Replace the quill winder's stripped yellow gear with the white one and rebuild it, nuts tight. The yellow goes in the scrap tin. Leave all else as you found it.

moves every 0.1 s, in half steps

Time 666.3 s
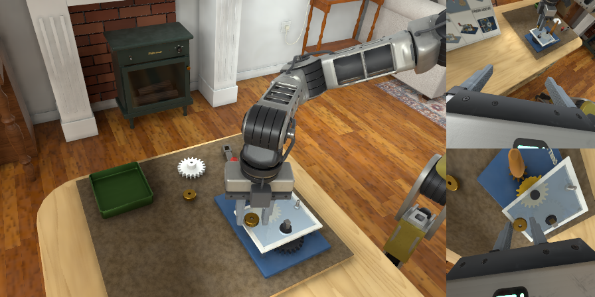C540 R523638358500600500600500501036e551598423 L615591312427567517526504597110e697604272

R500500500500504500500
hold
hold
R500500500500484500464
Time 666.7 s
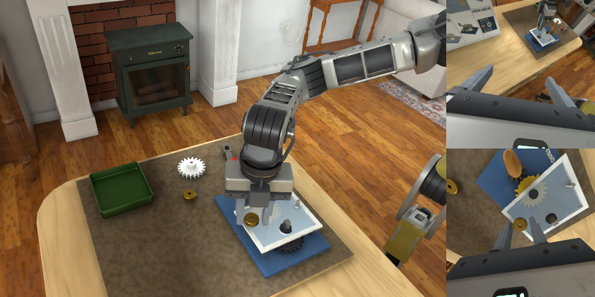C540 R523638358500600500600500499036e551598423 L615591312427567517526504597110e697604272

R500500500500464500500
R498500501500434500500
R501500502500408500500
R501500502500396500500
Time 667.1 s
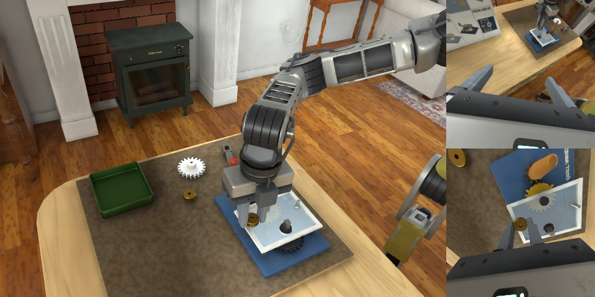C540 R522638358500600499590500543027e550596423 L615591312427567517526504597110e697604272

R500500500500394500500
R500500500500394500500
R500500500501394502500
R500498500501394502500
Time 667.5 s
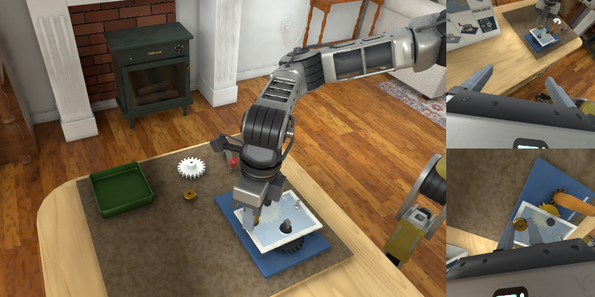C540 R522638358500600500533500594027e549593424 L615591312427567517526504597110e697604272

R500498500500394500500
R500498500500394500500
R500498500500394500500
R500498500500392500500
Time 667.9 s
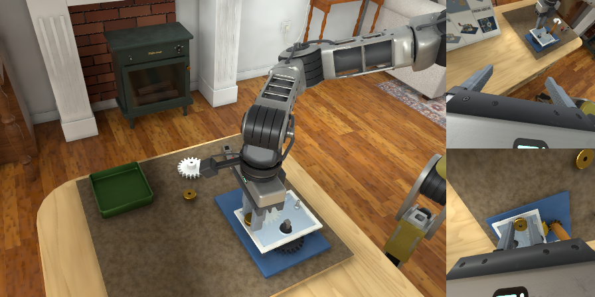C540 R522638358500600500456500590027e549591425 L615591312427567517526504597110e697604272

R500498500500392500500
R500498500500394500500
R500498500500394500500
R500498500500394500500
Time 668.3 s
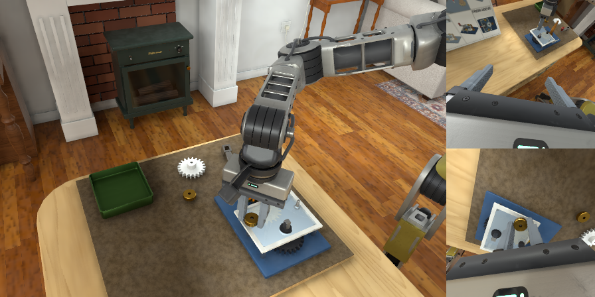C540 R522638358500600500405500532027e548589425 L615591312427567517526504597110e697604272

R500498500498394501500
R500498500498394501500
R502498499500394500500
R502498499500394500500
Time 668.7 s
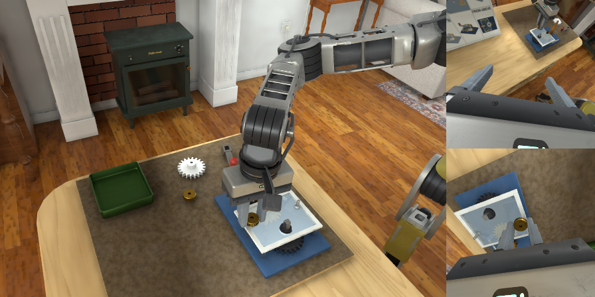C540 R522638358500600500411500455027e548588425 L615591312427567517526504597110e697604272

R502498499500394500500
R502498499500392500500
R502498499500392500500
R502498499500394500500
